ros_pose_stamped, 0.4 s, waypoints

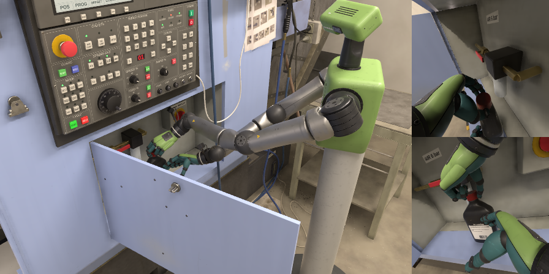R 702 162 137, 44 68 -58, 88 -47 11, 96, tips 15 -12 123, 21 106 124, 4 107 125, -13 107 122, -28 104 102. L 795 153 223, 48 -2 -88, -36 -92 -17, 34, tips 15 -21 125, 24 -71 127, 7 -69 126, -10 -40 66, -21 -39 60. Camera 99 1254 1069, 32 -80 -51, -93 -36 -1
right_pose: {position: {x: 0.7019, y: 0.1621, z: 0.1366}, orientation: {x: -0.750, y: -0.478, z: -0.416, w: 0.191}}
right_gripper: {position: 0.0960}
right_thumb: {thumb_x: 0.0150, thumb_y: -0.0121, thumb_z: 0.1231}
right_index: {index_x: 0.0211, index_y: 0.1056, index_z: 0.1242}
right_middle: {middle_x: 0.0041, middle_y: 0.1067, middle_z: 0.1255}
right_ring: {ring_x: -0.0125, ring_y: 0.1067, ring_z: 0.1216}
right_little: {little_x: -0.0281, little_y: 0.1044, little_z: 0.1022}
left_pose: {position: {x: 0.7954, y: 0.1530, z: 0.2226}, orientation: {x: -0.949, y: 0.199, z: -0.242, w: 0.039}}
left_gripper: {position: 0.0341}
left_thumb: {thumb_x: 0.0153, thumb_y: -0.0209, thumb_z: 0.1252}
left_index: {index_x: 0.0244, index_y: -0.0711, index_z: 0.1267}
left_middle: {middle_x: 0.0067, middle_y: -0.0688, middle_z: 0.1257}
left_ring: {ring_x: -0.0099, ring_y: -0.0399, ring_z: 0.0662}
left_little: {little_x: -0.0211, little_y: -0.0394, little_z: 0.0597}

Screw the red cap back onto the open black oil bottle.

right_pose: {position: {x: 0.7021, y: 0.1622, z: 0.1365}, orientation: {x: -0.750, y: -0.478, z: -0.416, w: 0.192}}
right_thumb: {thumb_x: 0.0149, thumb_y: -0.0120, thumb_z: 0.1231}
right_middle: {middle_x: 0.0040, middle_y: 0.1084, middle_z: 0.1252}
right_ring: {ring_x: -0.0126, ring_y: 0.1067, ring_z: 0.1216}
left_pose: {position: {x: 0.7954, y: 0.1527, z: 0.2219}, orientation: {x: -0.949, y: 0.200, z: -0.242, w: 0.039}}
left_gripper: {position: 0.0167}
left_thumb: {thumb_x: 0.0192, thumb_y: -0.0599, thumb_z: 0.1097}
left_index: {index_x: 0.0212, index_y: -0.0490, index_z: 0.1192}
left_middle: {middle_x: 0.0057, middle_y: -0.0542, middle_z: 0.1186}
left_ring: {ring_x: -0.0099, ring_y: -0.0398, ring_z: 0.0622}
left_little: {little_x: -0.0202, little_y: -0.0394, little_z: 0.0563}
